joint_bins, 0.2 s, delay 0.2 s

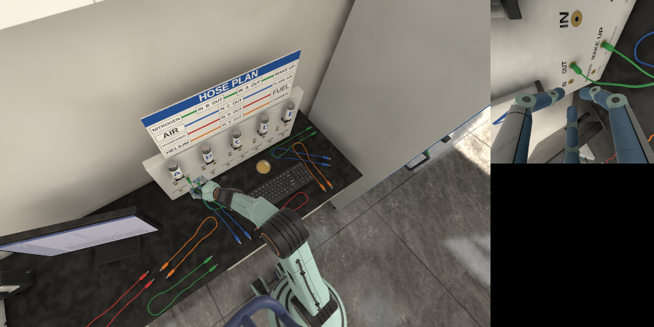R joints -5 24 113 136 29 68, 621 145 221, 75 42 -51, -65 39 -65, 27, tips 0 -22 147, 19 11 146, -19 11 146. Torso joints 268. Base. Camera 168 169 1216, 39 -26 -89, -54 -84 1

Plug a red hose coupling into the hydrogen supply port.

143 123 136 88 146 130 50 128 128 128 128 128 128 128 128 128 128 128 128 128
